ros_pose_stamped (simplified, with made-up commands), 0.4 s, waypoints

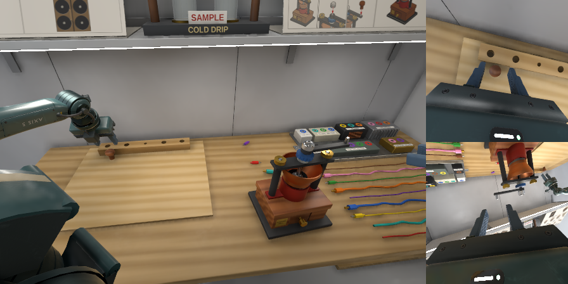R 546 -98 1025, 36 86 -37, -92 39 1, 40. L 366 688 844, 35 31 -89, 66 -75 0, 50. Base. Head 35 35. Camera 102 50 1254, 67 46 -58, 57 -82 0
right_pose: {position: {x: 0.5464, y: -0.0975, z: 1.0246}, orientation: {x: -0.457, y: 0.692, z: 0.312, w: 0.464}}
right_gripper: {position: 0.0400}
left_pose: {position: {x: 0.3664, y: 0.6879, z: 0.8438}, orientation: {x: -0.909, y: -0.341, z: -0.223, w: 0.086}}
left_gripper: {position: 0.0498}
base: {forward: 0.0000, left: 0.0000, turn_left: 0.000}
head: {pan: 0.604, tilt: 0.618}

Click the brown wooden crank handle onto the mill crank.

right_pose: {position: {x: 0.5463, y: -0.0974, z: 1.0247}, orientation: {x: -0.457, y: 0.692, z: 0.313, w: 0.464}}
left_pose: {position: {x: 0.3662, y: 0.6868, z: 0.8011}, orientation: {x: -0.910, y: -0.340, z: -0.223, w: 0.086}}
base: {forward: 0.0000, left: 0.0001, turn_left: 0.000}
head: {pan: 0.603, tilt: 0.618}
